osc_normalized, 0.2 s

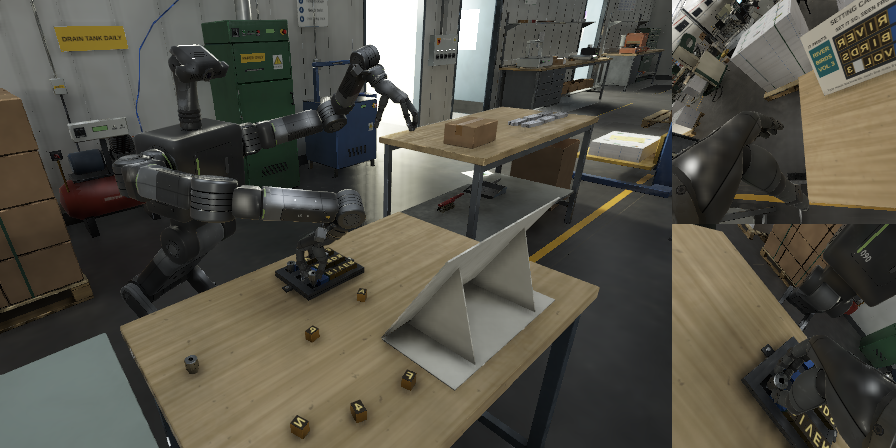R 488 -102 55, 0 0 -100, -100 2 0, 17, tips 14 28 125, 24 60 126, 6 61 125, -10 43 56, -22 42 51. L 540 339 356, 0 0 -100, -100 1 0, 96, tips 15 12 123, 21 -106 124, 4 -106 125, -13 -107 122, -28 -104 102. Base. Camera 980 -852 612, -44 79 -42, 88 47 -4

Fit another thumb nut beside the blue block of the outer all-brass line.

[-0.003, -0.002, -0.031, 0.000, 0.000, 0.000, 0.95, 0.000, 0.000, 0.000, 0.000, 0.000, 0.000, 0.000, 0.000, 0.000, 0.000, 0.000, 0.000, 0.000, 0.000, 0.000, 0.000, 0.000, 0.000, 0.000, 0.000, 0.000, -1.00, 0.000, 0.000, 0.000, 0.000, 0.000, 0.000, 0.000, 0.000, 0.000, 0.000, 0.000, 0.000, 0.000, 0.000, 0.000, 0.000, 0.000, 0.000]
